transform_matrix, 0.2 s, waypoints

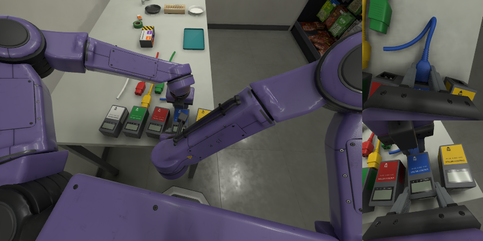R 355 77 32, 68 7 -73, 10 -99 0, 60. L 484 97 29, 24 2 -97, 10 -100 0, 33. Camera 116 15 540, 50 11 -86, 22 -98 0
right matrix: 0.727 0.100 0.679 0.355 0.073 -0.995 0.068 0.077 0.683 0.001 -0.731 0.032; gripper: 0.060
left matrix: 0.965 0.096 0.244 0.484 0.093 -0.995 0.025 0.097 0.245 -0.001 -0.969 0.029; gripper: 0.033

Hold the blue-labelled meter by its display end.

right matrix: 0.727 0.101 0.680 0.355 0.073 -0.995 0.070 0.077 0.683 -0.001 -0.730 0.032; gripper: 0.070
left matrix: 0.966 0.096 0.242 0.484 0.090 -0.995 0.033 0.097 0.244 -0.010 -0.970 0.028; gripper: 0.050
